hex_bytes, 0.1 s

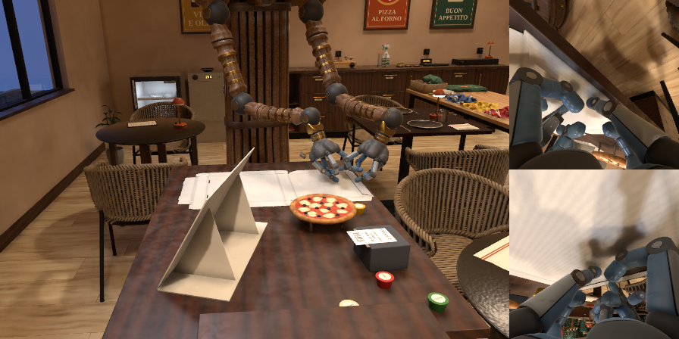R 325 609 1575, 35 88 -31, 94 -31 16, 7, tips 0 7 174, 34 0 132, 0 34 132, -34 0 133. L 421 608 1564, -43 90 -7, 90 43 3, 7, tips 0 -8 174, 34 0 132, 0 -34 132, -34 0 132. Base. Camera 624, -1 33 94, 100 2 0

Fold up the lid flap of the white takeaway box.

800800800800800800D29800800800800800800800800800800800800800806807800800800F0380081480E800800800800800800800800800800800800
